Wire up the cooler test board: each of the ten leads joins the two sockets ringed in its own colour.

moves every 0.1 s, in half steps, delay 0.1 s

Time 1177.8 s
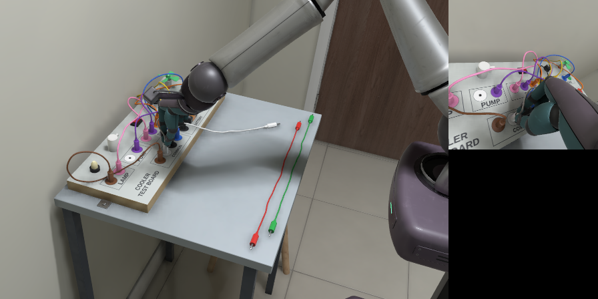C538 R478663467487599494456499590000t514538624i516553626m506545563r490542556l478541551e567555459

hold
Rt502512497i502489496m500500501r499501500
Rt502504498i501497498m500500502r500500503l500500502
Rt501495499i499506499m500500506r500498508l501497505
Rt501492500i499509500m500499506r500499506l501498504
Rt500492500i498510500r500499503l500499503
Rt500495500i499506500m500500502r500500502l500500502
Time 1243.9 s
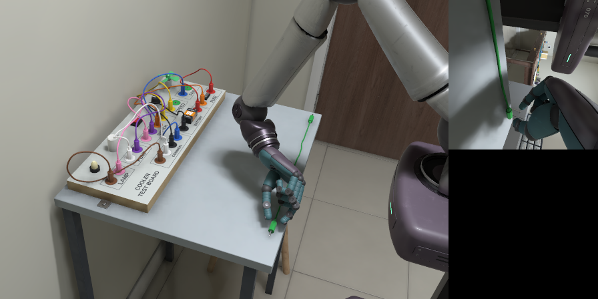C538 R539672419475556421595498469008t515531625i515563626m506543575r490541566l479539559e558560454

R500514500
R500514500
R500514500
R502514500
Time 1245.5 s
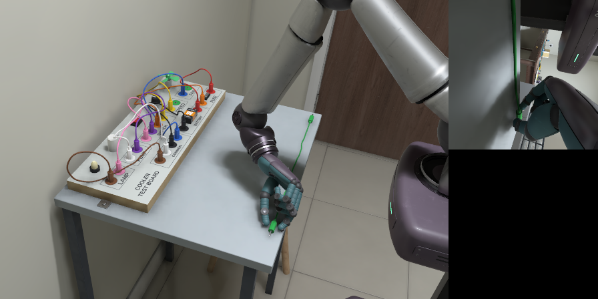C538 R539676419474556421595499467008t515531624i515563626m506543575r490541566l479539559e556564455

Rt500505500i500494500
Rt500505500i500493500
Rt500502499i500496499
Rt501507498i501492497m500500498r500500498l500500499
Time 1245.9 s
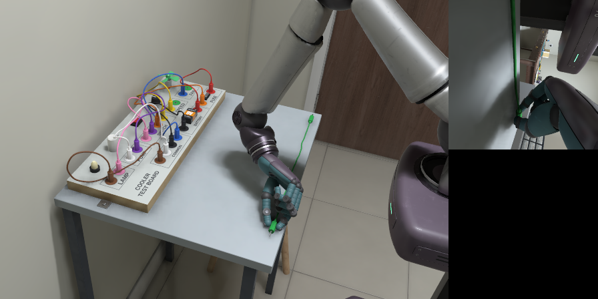C538 R539676419474556421595499467001t515535625i516559626m506543575r490541566l479539559e556564455

Rt501512496i502488495m501500497r500500497l501500497
Rt501508497i501493497m501500497r500500497
Rt501507498i501494498m500500497r500500497l501501497
Rt501506498m500500497r500500497
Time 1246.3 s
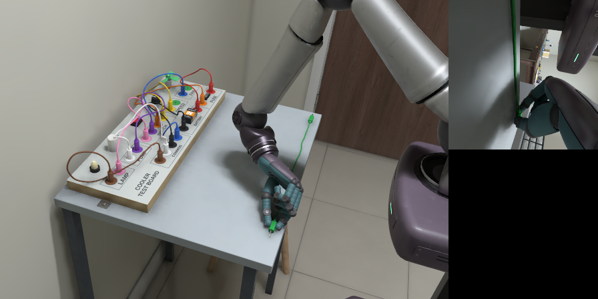C538 R539676419474556421595499467000t515536624i516557626m507544572r490540564l479539557e556564455

Rm500500497r500500497l500500498
Rm500500497r500500497l500500498
hold
Rm500500497r500501498l500501499
R502498500
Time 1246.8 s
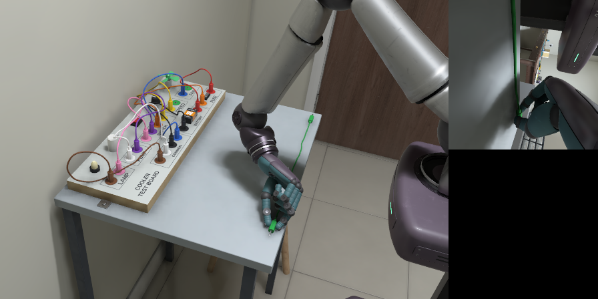C538 R539676419474556421595499467000t515535624i516557626m506544568r490540559l479540554e556564455

R502484500
R502466500
R499438504
R497416510502500498500
R486394526513500496500
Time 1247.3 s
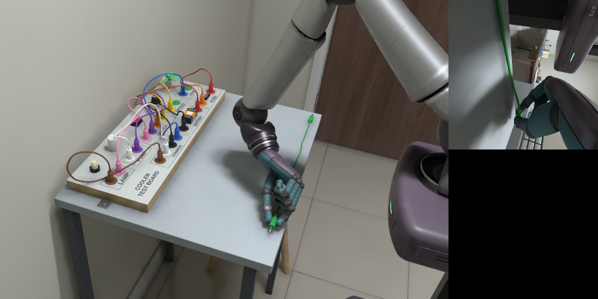C538 R539672419474556421595499467000t515535624i516558626m507544566r490541558l479540553e558560454

R475380547528500490500
R461384571545492484500r499501499l500501499
R453400588559482482500t501508498i501492498m500501499
R443422599565468483500t501509497i501491497m500501498
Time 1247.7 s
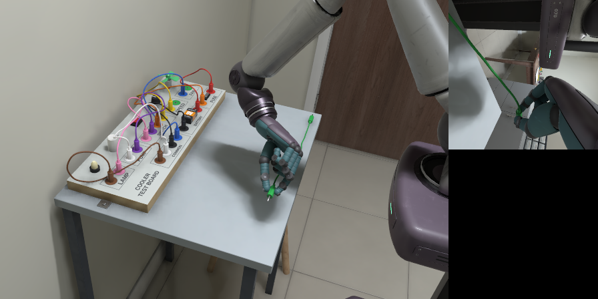C538 R536657424475563427595499467000t515535624i516558626m507544566r490541558l479540553e567548446

R440440602569458486500t502511497i502489496r500501499l500500499
R440454602568448490500t502512496i502488495r500501498
R441464600568442494500t502514496i502487495m500500499
R443472601564438501500
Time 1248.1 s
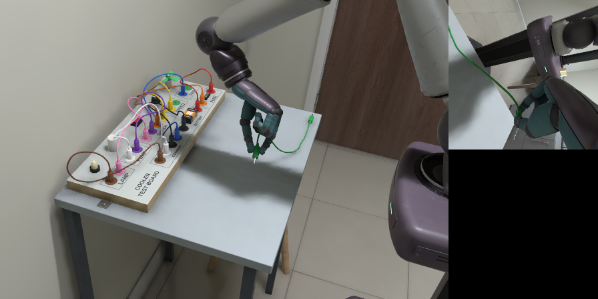C538 R526644443495589455599500488000t515535624i516557625m507545564r490543557l478541552e566546437

R445478601562436505500l500501499
R447482601559434511500
R449486602556432514500t501514495e500494470
R451488602552430520500
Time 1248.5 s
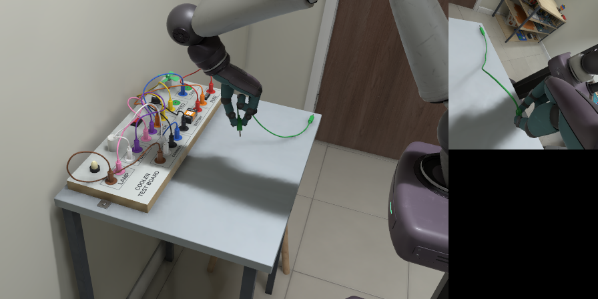C538 R519641458503599484598500518000t515536624i516557625m507545563r490543556l478542551e562547431

R453492602549428525500
R452496604544426529500
R454498606540424530500
R454500608535422534500
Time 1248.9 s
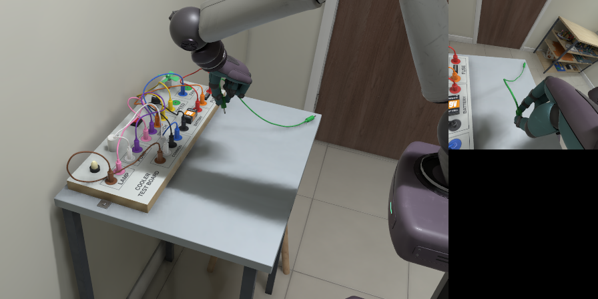C538 R510639475492599512585500553000t515536624i516557625m507545563r490543556l478542551e565544427

R453502610529422535500
R453506612523420534500
R455508615517418533500
R453514614510416528500
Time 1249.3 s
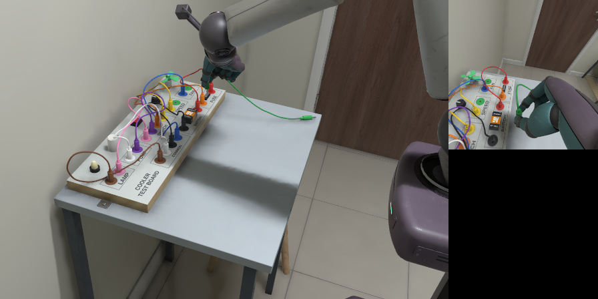C538 R499638496463590522551500586000t515536624i516557625m507545563r490543556l478542551e570541427

R453518614505418521500
R453528612502424512500
R456534607501436506500
R467544584499456504500
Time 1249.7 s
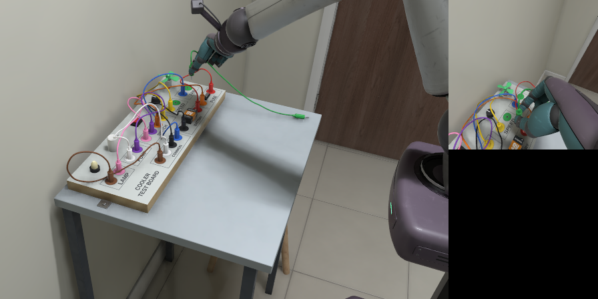C538 R490640514446584505509500600000t515536624i516557625m507545563r490543556l478542551e570543438

R479548558
R490540529
R496524512502496502500t502511496i502489496
R500510502t502507498i501493498m500500499
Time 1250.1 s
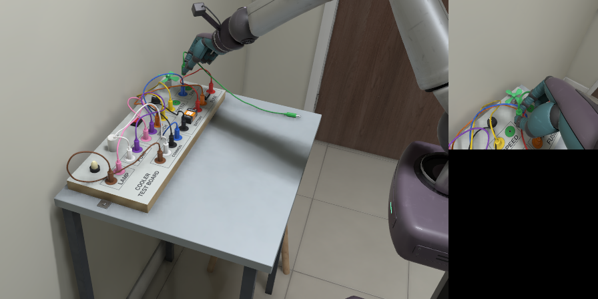C538 R485647525445583494490501599000t515536624i516557625m507545563r490543556l478542551e570550455

Rt502506498i501494498m500500501r500500501l501499501
Rt501506498
hold
Rr500500501l501500501
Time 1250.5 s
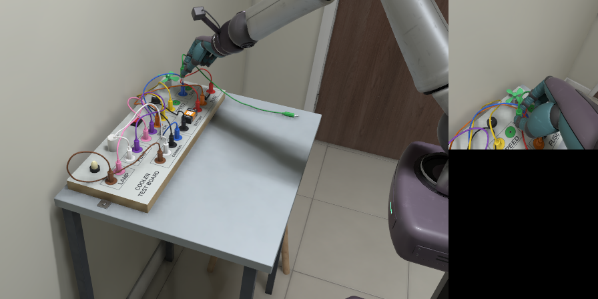C538 R485649525444583494489500599001t516535624i516558626m507545564r490543557l478541551e568551453

R497498495
R486498486502500500500
R479508479504500501500
R477526478506500501500
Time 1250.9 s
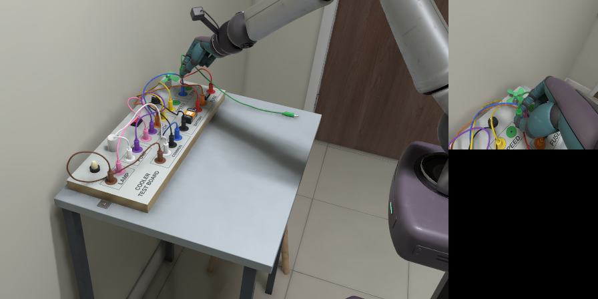C538 R484649524444583495489499599001t516535624i516558626m507545564r490543558l479541552e567551453

R484544484506500501500
R491556491
R499558496
R500552498
